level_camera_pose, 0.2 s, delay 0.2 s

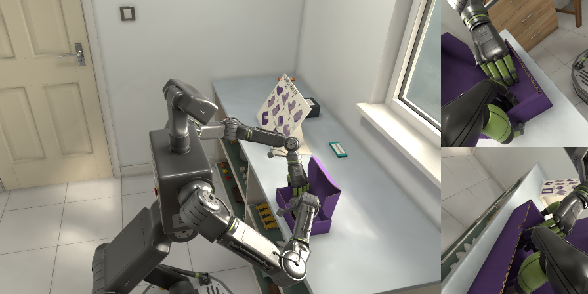R 329 1128 1134, 23 97 7, -21 -2 98, 73, tips 13 3 124, 20 91 126, 4 91 125, -13 92 121, -27 94 108. L 323 1116 1267, -1 100 2, -22 -2 97, 28, tips 15 -26 123, 21 -68 125, 4 -70 125, -13 -68 122, -27 -69 109. Base. Camera 1905, 1 56 83, 100 -1 0
R582782534523597507479498598073t500500500i500500500m500500500r500500500l500500500 L581779567499600502478498597028t500500500i500500500m500500500r500500500l500500500 B500500500

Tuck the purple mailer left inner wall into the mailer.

R582784533523597504479501598073t501500500i501500500 L580779568497600503478496597007t501487498i500509498m500505499r500502500l500504500
